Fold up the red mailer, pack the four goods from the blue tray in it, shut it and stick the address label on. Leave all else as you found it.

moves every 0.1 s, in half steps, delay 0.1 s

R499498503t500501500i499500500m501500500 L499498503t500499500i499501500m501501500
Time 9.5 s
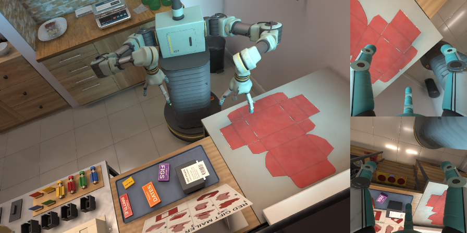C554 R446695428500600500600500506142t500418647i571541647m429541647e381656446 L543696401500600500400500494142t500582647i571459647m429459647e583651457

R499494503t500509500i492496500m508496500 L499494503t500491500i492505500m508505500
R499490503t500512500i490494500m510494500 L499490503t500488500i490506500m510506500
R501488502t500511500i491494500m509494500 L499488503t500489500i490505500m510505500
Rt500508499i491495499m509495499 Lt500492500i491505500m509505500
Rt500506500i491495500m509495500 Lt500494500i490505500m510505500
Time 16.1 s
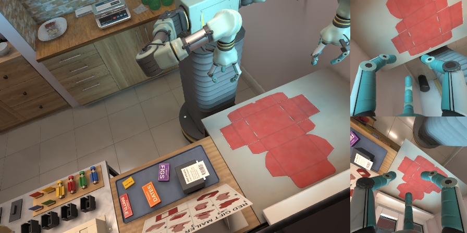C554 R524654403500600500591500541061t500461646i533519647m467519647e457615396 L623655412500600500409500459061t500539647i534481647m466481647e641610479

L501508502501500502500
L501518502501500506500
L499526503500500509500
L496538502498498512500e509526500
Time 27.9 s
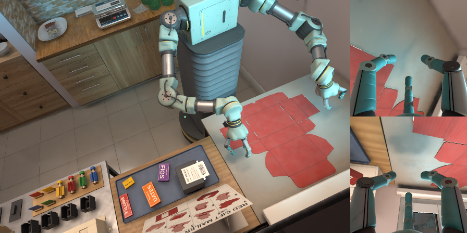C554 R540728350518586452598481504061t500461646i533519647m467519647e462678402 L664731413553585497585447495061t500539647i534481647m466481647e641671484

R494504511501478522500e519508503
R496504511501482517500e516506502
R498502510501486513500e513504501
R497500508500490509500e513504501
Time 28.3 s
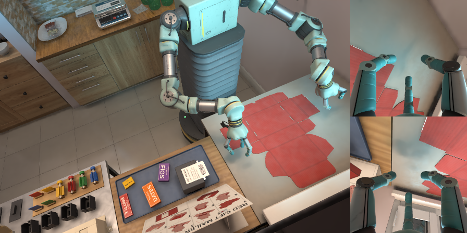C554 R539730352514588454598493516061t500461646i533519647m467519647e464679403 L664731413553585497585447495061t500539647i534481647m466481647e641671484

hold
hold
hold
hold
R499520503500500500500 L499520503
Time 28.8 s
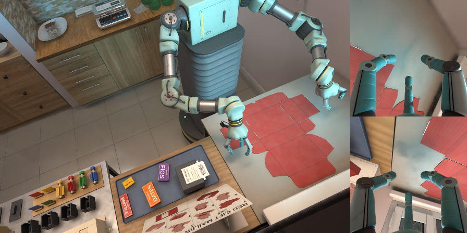C554 R539730352513588455598496519061t500461646i533519647m467519647e465679403 L664731413553585497585447495061t500539647i534481647m466481647e641671484

R500544504 L499544503
R500566504 L497566503
R500574504 L496574502
R500572504 L498570501
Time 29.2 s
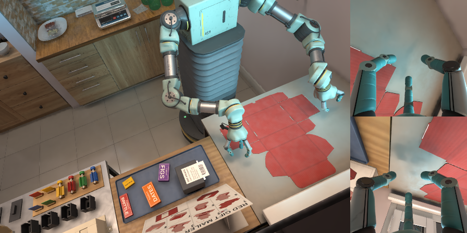C554 R539737353513588455598496519061t500461646i533519647m467519647e465682404 L664738413553585497585447495061t500539647i534481647m466481647e639673484

R500564504 L497564503
R498554505 L497552503
R496542506 L493542505
R495526513 L486526508
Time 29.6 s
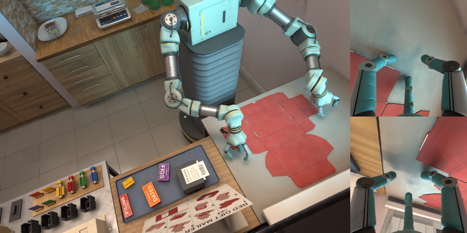C554 R539747353513588455598496519061t500461646i533519646m467519647e467686407 L664748413553585497585447495061t500539647i534482646m467482646e636678483

R492518517i503501501 L478520514
R491514519i507501502 L470516517i501495501m500495501
R487510525i510501503 L463514520i503493502m500495501
R469508540i513502503 L452512536i505491502m500490502
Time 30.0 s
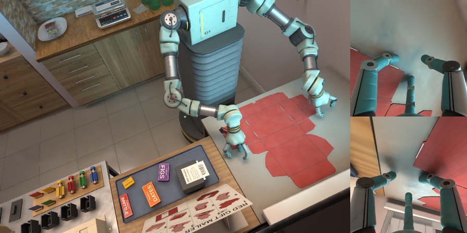C554 R539748355513588454598495519056t500461646i524519644m467519647e466688408 L662749414554584496584446496056t500539647i531488645m466488645e635680483

R450506555i516503504 L440512552i506490503m500489502
R434506568i518503504 L432512569i507488503m500487502
R423506575i520504504 L427512578i508487503m500486502
R420508581i521504504 L422512582i508486503m499485502
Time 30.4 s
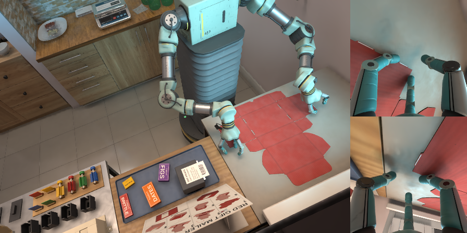C554 R532748363514588454598495519057t500461646i524521644m467519647e459690410 L654749420554584496584446496056t500539647i531488645m466487646e637681488

R420508581i522503503 L420514583503502503500i509485503m498487502
R420510581502500504500i525500503 L420514583i509484503m498486502
R426510576i526500503 L425516578i510483503m499486502
R444512557i527499503 L443516560i510482503m499485502
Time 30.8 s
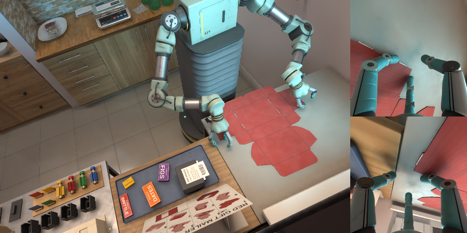C554 R521748374514588454598494519059t500461646i526522645m467519647e446691414 L643748432554584495584446495058t500539647i531486646m465485646e640684496

R466512537i526501503 L463516540i511481502m500485501
R482512519i527501503 Li511480502m500484501
R491514510502500504500i528501502 Li512480502m501484501
Ri529501502 Li512480502m502484501
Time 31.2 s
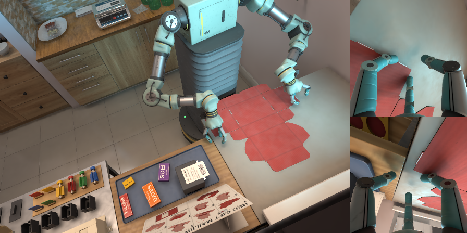C554 R516748379514588454598494519059t500461646i528522646m467519647e439691416 L638748436554584495584446495059t500539647i531484646m464483647e640685499

Ri530500502 Li513479501m502483500
R493514509i531500502 Li513479501
R494510511i532500502 L490516513i513479501m503483500
R494508511i533500501 L491514515i513479501
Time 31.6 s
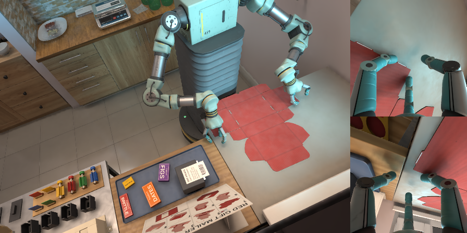C554 R516747379514588454598494518060t500461646i529522646m467519647e439691416 L638748437554584495584446495061t500539647i532482646m465481646e641685499

R495506513i534499501 L491510515i513479501
R497504512i534499500 L494510516i513480501
L493510514
hold
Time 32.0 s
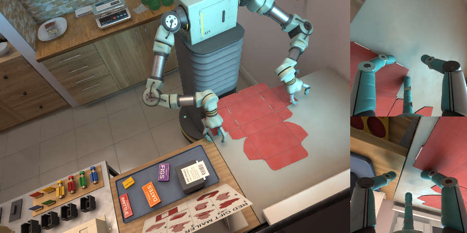C554 R516746380514588455598494518062t500461646i535518646m467519647e438690416 L638747437553585495584447495064t500539647i534478646m467477646e641684500

Li512484502
Ri527503500 Li512486502
Ri526503500 Lm500491501
Ri525503500 Li511487501m500492501
R496510506i524504501 L497512508t500499500i507495501m498499501
R497500497i523504501 L506504499t500496499i497504499m502506499
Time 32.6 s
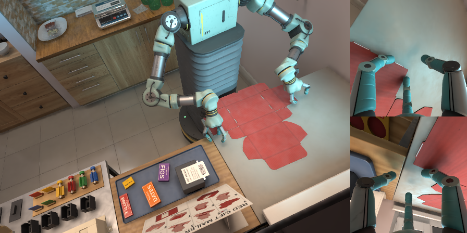C554 R516746380514588455598494518063t500461646i538517646m467519647e439690416 L638747438553585496585447495065t500539647i534477647m468475647e641684500

R498484490500502504500 L516492491502502499500t500491498i490508497m508510497
R499458487i521504501 L519466488t500483495i478514493m520515493
R503432488502502499500t500499500m499501500e505464472 L507442491500504500500t500475490i469519485m530519485
R508422488512508488500i507504499 L462438503502516504500t500475490i471518484m528518484
